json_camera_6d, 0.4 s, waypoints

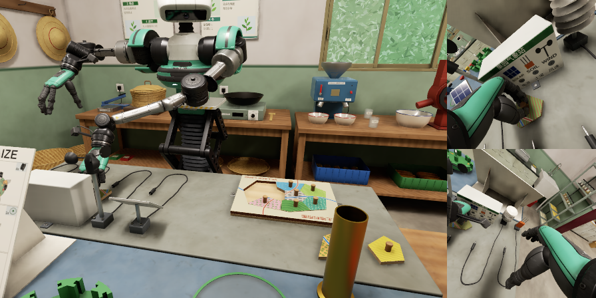R -578 -149 933, 1 94 34, -46 31 -83, 96, tips 15 -12 123, 21 106 124, 4 106 125, -13 107 122, -28 104 102. L -420 133 832, 0 94 35, 9 -35 93, 6, tips 15 -33 124, 24 -55 126, 6 -55 125, -10 -41 63, -22 -40 58. Base. Camera 445, -1 -94 -35
{"right": {"position": [-0.578, -0.149, 0.933], "rotation": [0.886, 0.150, -0.439, -0.464, 0.306, -0.831], "gripper": 0.096, "thumb": [0.015, -0.012, 0.123], "index": [0.021, 0.106, 0.124], "middle": [0.004, 0.106, 0.125], "ring": [-0.013, 0.107, 0.122], "little": [-0.028, 0.104, 0.102]}, "left": {"position": [-0.420, 0.133, 0.832], "rotation": [-0.996, -0.033, 0.088, 0.094, -0.346, 0.933], "gripper": 0.006, "thumb": [0.015, -0.033, 0.124], "index": [0.024, -0.055, 0.126], "middle": [0.006, -0.055, 0.125], "ring": [-0.010, -0.041, 0.063], "little": [-0.022, -0.040, 0.058]}, "base": [0.000, 0.000, 0.000]}

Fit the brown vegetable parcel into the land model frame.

{"right": {"position": [-0.578, -0.149, 0.933], "rotation": [0.886, 0.150, -0.439, -0.464, 0.305, -0.831], "gripper": 0.096, "thumb": [0.015, -0.012, 0.123], "index": [0.021, 0.106, 0.124], "middle": [0.004, 0.106, 0.125], "ring": [-0.013, 0.107, 0.122], "little": [-0.028, 0.104, 0.102]}, "left": {"position": [-0.391, 0.088, 0.824], "rotation": [-0.983, -0.064, 0.172, 0.183, -0.342, 0.922], "gripper": 0.003, "thumb": [0.016, -0.036, 0.124], "index": [0.023, -0.053, 0.126], "middle": [0.006, -0.054, 0.125], "ring": [-0.010, -0.041, 0.063], "little": [-0.021, -0.040, 0.058]}, "base": [0.000, 0.000, 0.000]}
